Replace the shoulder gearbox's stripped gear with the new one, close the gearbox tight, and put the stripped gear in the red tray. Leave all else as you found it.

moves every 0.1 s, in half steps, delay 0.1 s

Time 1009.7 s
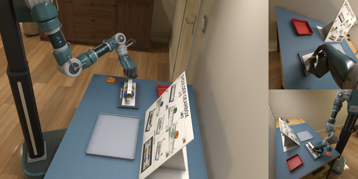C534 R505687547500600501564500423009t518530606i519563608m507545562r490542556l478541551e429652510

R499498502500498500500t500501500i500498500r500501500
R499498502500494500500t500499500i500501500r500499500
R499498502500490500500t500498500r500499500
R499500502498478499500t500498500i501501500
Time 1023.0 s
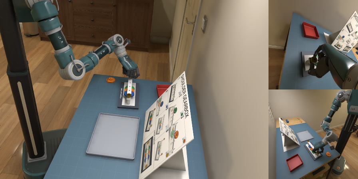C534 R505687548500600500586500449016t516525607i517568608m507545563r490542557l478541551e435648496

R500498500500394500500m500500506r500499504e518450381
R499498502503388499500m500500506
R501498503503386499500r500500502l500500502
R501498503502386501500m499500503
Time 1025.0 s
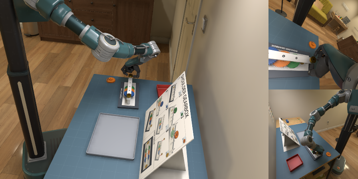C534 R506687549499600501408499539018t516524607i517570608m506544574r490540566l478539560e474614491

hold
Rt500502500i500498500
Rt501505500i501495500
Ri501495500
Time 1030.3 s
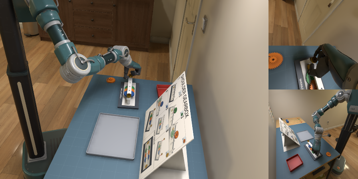C534 R506687548500600499565501576017t516524607i517569607m506544574r490541565l478540559e448624461

R502496501502418501500
R499498502502416501500
R498498506502410501500
R497498507501402503500
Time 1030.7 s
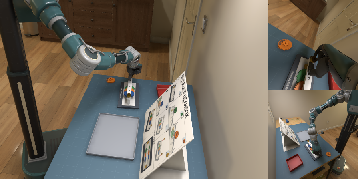C534 R506687548500600499514501599017t516524607i517569607m506544574r490541566l478539560e458616462

R495498507501394503500
R495498507500388500500
R494498504500386500500
R495496502499386502500
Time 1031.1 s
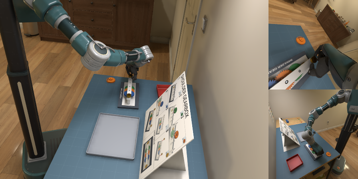C534 R506687549500600500446500584017t516524607i517569607m506544574r490541566l478539560e467617476

R496496500497410501500
R497498501497452501500
hold
R496500498
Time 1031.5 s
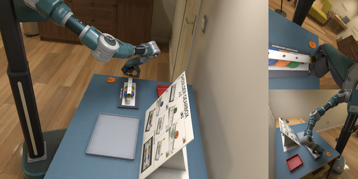C534 R506687550499600501408499539017t516524607i517569607m506544574r490541566l478539560e473615492

hold
R497498503t501503500i500498501
Rt501505500i500495501
Ri501495500
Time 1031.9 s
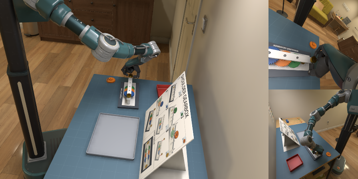C534 R506687549499600500408499538016t517525607i517569608m506544574r490541566l478539560e474615492

Ri501494500
Rt500497500i501494500
Rt500499499i500498499
Rt500504498i500496497m500500498r500500499l501501498
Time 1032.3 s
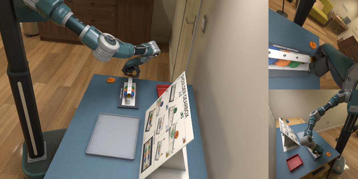C534 R506687549499600500408499538011t517527607i518563609m506544574r490541566l478539560e474615492

Rt500508497i501493496m500500497r500500497
R498498499500504500500t501508497i502492496m500500497l501501497
R497498501501528498500t501509497i502490496m500500497r500500497
R498498499501558498500m500500497r500500497l500500498e482506449
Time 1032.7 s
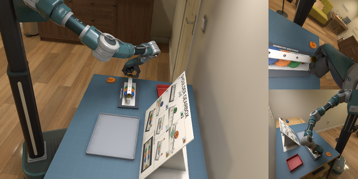C534 R506687549499600500408499539009t517529606i518562608m507544571r490541563l479540557e473615492

R499500497500588500500m500500497l500500498
R499500497500608500500i501490495m500500497r500500497l500500498
R499500497500620500500e446504401
R499500497500622500500m500500497r500501497l500501498
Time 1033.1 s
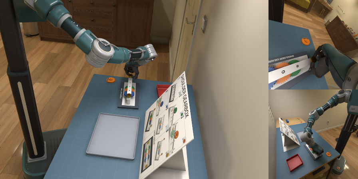C534 R506687549499600500441500581008t517530606i518562608m507544567r490541560l479540555e467617478

R499500497501612498500
R496500498501600498500m500500497l500501498e452506445
R496500500501594498500m500501498r499501498l500501498e446526464
R496500500501590498500
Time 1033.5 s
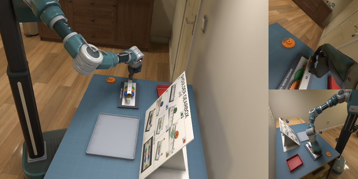C534 R506687548499600500514501599008t517530607i518562608m507544564r491541557l478541552e458616463

R496500500501586498500
R496500500500590500500
R496500500500600500500e438576534
R495500502499610497500
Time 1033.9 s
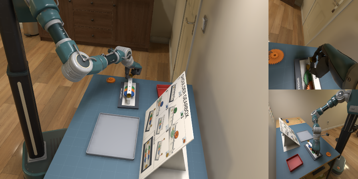C534 R506687548499600500568501573008t517530607i518562608m507545563r490542556l478542551e448624461

R495500502497618497500
R495500502496622498500e457582608
R495500502498624499500
R495500502498624499500
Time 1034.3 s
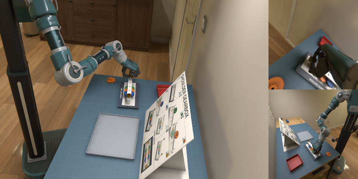C534 R506687547499600501600501503008t517530607i518562608m507545563r490542556l478542551e436642476

R495500502498624499500e495536641
R494498504496606500500
R496498505496562500500
R497498503497522501500
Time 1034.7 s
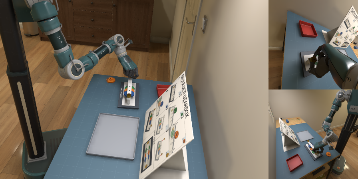C534 R505687548500600501571501430008t517530607i518562608m507545563r490542556l478542551e434650501

hold
hold
Rt501507497i501492497r500501500
R499500502500498500500t501503499i501496499
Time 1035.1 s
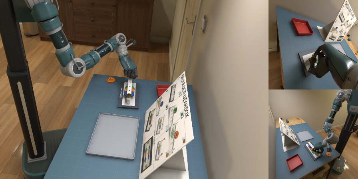C534 R505687548500600500564500423008t517530607i518562608m507545563r490542556l478542551e434650505

R499500502500494500500t500499500i500500499r500499500
R497500501500488500500i500501500r500499500
R497500501498476499500t500498500i500501500
R500500500500458500500t500497500i500501500
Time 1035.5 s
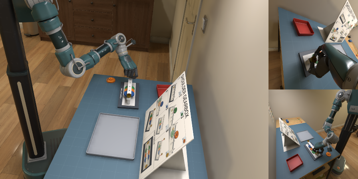C534 R505687548500600500567501426010t517529607i517564608m507545563r490542556l478542551e434650504

R500498500500434500500t500495501i500504499m500500501
R500498500500412500500t499495500i499506499m500499505r500498503l500499501e507476396
R500500500500394500500t500498499i500504499m500500506r500499506l501498505
R500500500500382500500m500500506r500499505l500499504
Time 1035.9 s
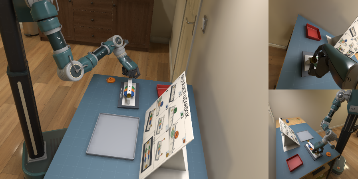C534 R505687548500600500595500468018t516523607i517569608m507544566r490540558l478541552e435646484

R499498502502376501500m500500506l501498504e535426376
R501496503502378501500t500501500m500499505r500501504l500499504
R501496503503388499500
R500498504504398500500r500500502
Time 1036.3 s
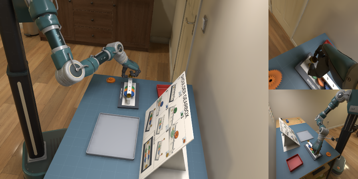C534 R506687548499600499592501540018t517524606i517570607m507544573r490540563l479539557e441635467

R498498504504404502500r500500502l501500501
R502496501502412501500r500499501e563428485
R502496501502416501500
R501496503502416501500
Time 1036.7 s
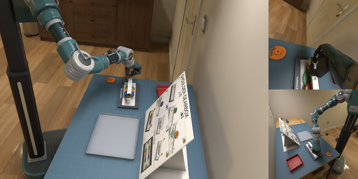C534 R506687548500600499546501589017t517524606i517570607m507543574r490540566l479539559e452620460

R498498506502412501500
R498498506502410501500
R498496504502434501500
R498496504502468501500
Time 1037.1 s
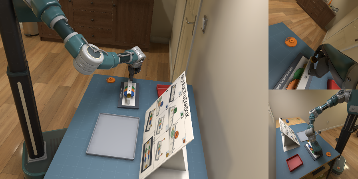C534 R506687548500600500489500599017t517525606i517570607m507543574r490540566l479539559e461617467

R496498500500492500500
hold
hold
R499500502
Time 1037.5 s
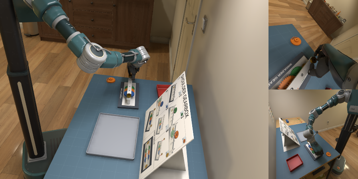C534 R506687549499600501475499597017t517525606i517570607m507543574r490540566l479539559e462617469

Rt500501500
Rt501505500i500496501
hold
Rt500502500i500495500
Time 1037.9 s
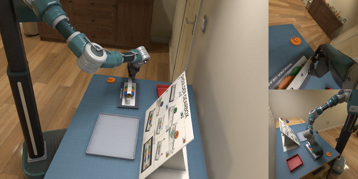C534 R506687549499600501475499597015t517526606i517569608m507543574r490540566l479539559e462617469

Rt500498500i501495500
Ri501495500
Rt500500499i500499499
Rt500507497i500496497m500500498r500501498l500500499
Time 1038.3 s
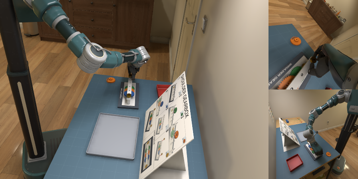C534 R506687549499600501475499597013t517526607i518563608m507543574r490540566l479539559e462617469

Rt501509497i501495497m500500497r500500497l500500497
R498498499500520500500t501506498i501496498m500500497r500500497l501500497
R498498499498548499500t501506499i501494498m500500497r500500497
R496500498498572499500m500500497r500500497l501501498
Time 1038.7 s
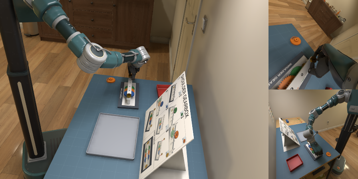C534 R506687549499600500479499598010t517528606i518563607m507543571r490540563l479539557e462617469

R494500500500584500500t501507497i501493497m500500497r500500497l500500498e456512460
R493500501500590500500t501508496i501491496m500500497r500500497l500500498e437544475
R495500502501594498500t502509496i502490496m500500497r500501497l500500498e416578499
R495498502501598498500t502510496i502488495m500500497l500501498e406592521
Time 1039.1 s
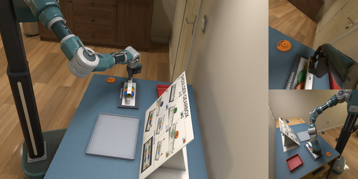C534 R506687548499600500532500595008t517530606i518563607m507544567r490540560l479539554e453620461

R496500500498604499500t502512495i502488494m500500497r500501498
R496500500498614499500i502487493m500501498l500501499
R496498498499592497500t503514494i503486493r499501499l500501499
R498498499499550497500m500501499
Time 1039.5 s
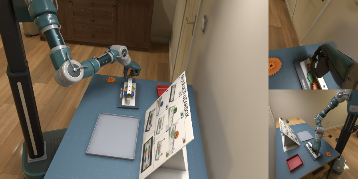C534 R506687548499600501586501551008t516530606i518562607m507544564r490541557l479540552e437637468

hold
R497498501r500501499l500501499
hold
R497498503498502499500t503509496i500490496m500501499r500501499
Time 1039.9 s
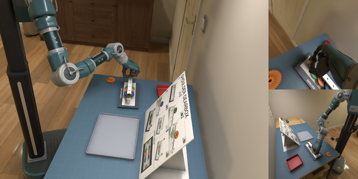C534 R506687548500600501595500531008t516530606i520562608m507545563r490542556l478541551e433642473

R497498503500514500500t503505497i500493497r500501499
R497500501500530500500i500493497
R497500501500544500500
R497500503498548499500t502507496i501491496
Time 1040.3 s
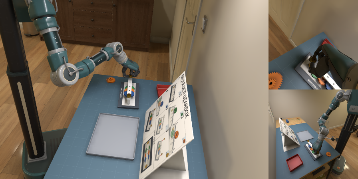C534 R506687547500600501598500522009t518530607i518563608m507546562r490543555l478542551e431643476

R497500503498534499500t502509496i502490495m500499501
Rt502510496i502488495
Rt502511495i502487494
Rt502513494i502486493
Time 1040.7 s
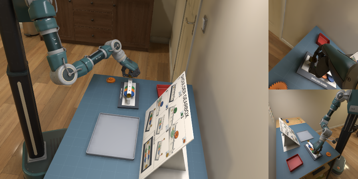C534 R506687548500600500600500499008t517530606i518562608m507545563r490543555l478542551e428647483

Rt502514494
R497498501500508500500
R497498501500520500500
R497500501500532500500t503512494
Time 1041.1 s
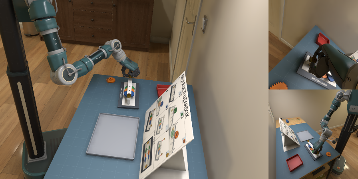C534 R506687548500600500600500496008t517530607i518562608m507545563r490543555l478542551e428648484

R496500500500540500500t503514493
R496498500500544500500
R497498501498544499500t503513494
R497498501498534499500
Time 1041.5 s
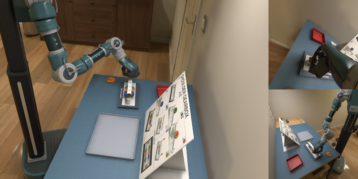C534 R505687548500600501595500469008t517531606i518562608m507545563r490543555l478542551e426650492

hold
R497500501500506500500
hold
hold
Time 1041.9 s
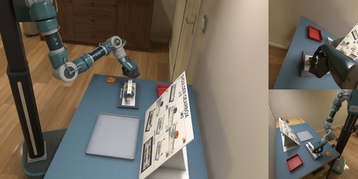C534 R505687548500600500591500459008t517531606i518562608m507545563r490543555l478542551e426652497

R497498501500512500500
R496498500500524500500e505502524
R495500502500538500500e520498526
R495500502500544500500
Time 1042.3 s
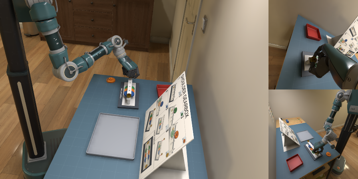C534 R505687548500600500586500449008t517531606i518562608m507545563r490543555l478542551e426652500

R495498502499546502500e517498542
R495498502499542502500
R497500503498526499500
hold
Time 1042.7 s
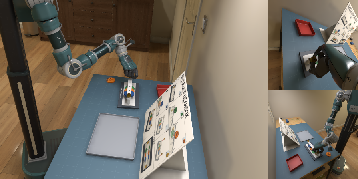C534 R505687548500600500568500426008t515531606i518562608m507545563r490543555l478542551e429651507

R497498501500502500500
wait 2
Rt503507497i501493497
Rt500500499i500499500
Rt500499500i500501500
Rt500498500i500501500
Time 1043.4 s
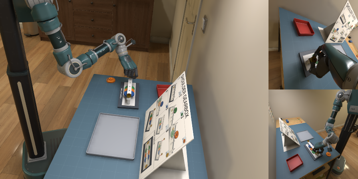C534 R505687548500600500567500426009t515530606i518563608m507545563r490543555l478542551e429651508

Rt501498500i500501500
R497500501t501497500i500502500
Rt501493501i499506499m500499504r500498504l500498503
Rt501495500i499506499m500498507r500499503
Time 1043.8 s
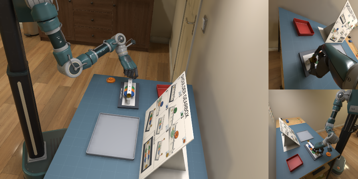C534 R505687548500600500566500425013t515527607i518566608m507545563r490543555l478542551e429651509

Rt501498500i499503500m500498507r500498507l501498506
Rm500500506r500499504l501500504
R497488501i500499500m500501504l501500502
R497470501m500501503r500500502l500500502
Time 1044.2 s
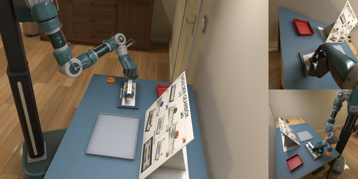C534 R505687548500600500566500425018t516523607i517571608m507543572r490541562l479540557e429651509

R487456505500492500500t501500500
R466452514500474500500r500500502
R438464524500454500500r500500502l500500501
R420480531498438499500r500500502e466506436
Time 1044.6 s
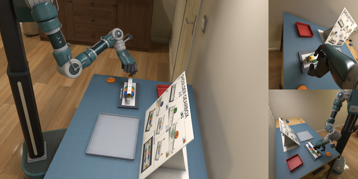C534 R499678550500600500578500437018t517523607i517570608m507544574r490540565l478540558e427652505

R408494537500428500500l501500501e465502424
R406500538500426500500e467496423
R415516536500432500500
R432540528500446500500
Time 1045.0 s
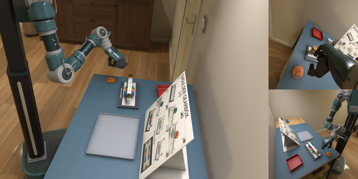C534 R483678556500600500597500476018t517523607i517570608m507544574r490541566l479540559e422652493

R457558519502466501500
R479566509502484501500
R494562504
R497554501
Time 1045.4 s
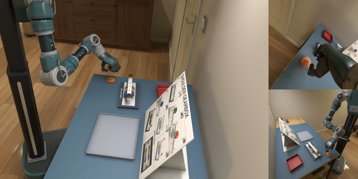C534 R476689559500600500600500497018t517523607i517570608m507544574r490541566l479540559e417651485

R497538501
R498520499
hold
hold
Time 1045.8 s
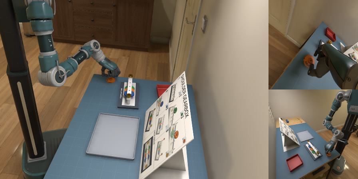C534 R476696559500600500600500497018t517523607i517570608m507544574r490541566l479540559e415651484

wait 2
R499512502e505498498
R499524502
R497530501
R497524501
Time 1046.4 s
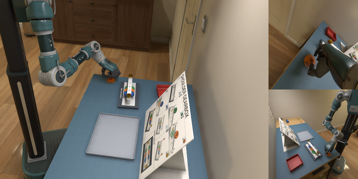C534 R476698559500600500600500497018t517523607i517570608m507544574r490541566l479540559e416651484

R497514501
hold
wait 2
Rt500503499i500497500
Rt500505499i500495500
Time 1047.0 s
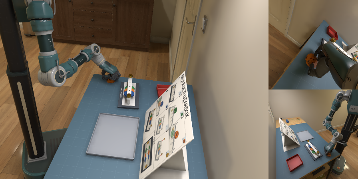C534 R476701559500600500600500497018t517523607i517570607m507544574r490541566l479540559e415651485

Rt500505500
Ri500496500
Ri500496500
Rt500502500i500496501
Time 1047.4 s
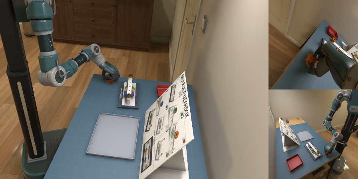C534 R476701559500600500600500497011t517528606i518565607m507544574r490541566l479540559e415651485

Rt500502500i500496501
R497500501i500501500
Rt501502499i501498499
Rt501505497i501495497m500500497r500500497l500500498
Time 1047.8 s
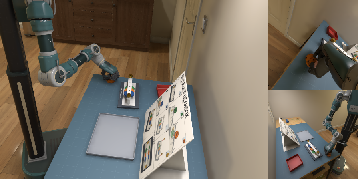C534 R476701559500600500600500497008t517530607i518562608m507544574r490541566l479540559e415651485

R499496502t501507496i501492496
R499478502500498500500m500500497r500500497l500500497
R499454502500496500500t500507497i501491496m500500497r500500497
R497426501500492500500m500500497r500500497l501501498
